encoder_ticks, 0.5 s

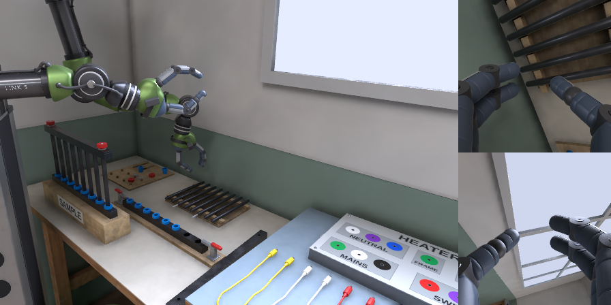R joints 0 -48 141 -1 -28 1, 404 -221 502, 97 0 25, -25 0 97, 30, tips 0 -24 146, 12 23 147, -12 23 147. L joints -10 4 81 3 -100 12, 499 152 138, 41 2 -91, -91 -2 -41, 30, tips 0 24 146, 12 -23 147, -12 -23 147. Torso joints 831. Base. Camera 191 -1000 619, 34 88 -34, 94 -35 3
2046,1500,3652,2041,1728,2056,30,0,-24,146,12,23,147,-12,23,147,1930,2090,2969,2078,905,2187,30,0,24,146,12,-23,147,-12,-23,147,831,0,0,2048

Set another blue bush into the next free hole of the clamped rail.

2046,1500,3652,2041,1728,2056,30,0,-24,146,12,23,147,-12,23,147,2025,2082,2952,1949,957,1829,30,0,25,146,12,-23,147,-12,-23,147,831,0,0,2048
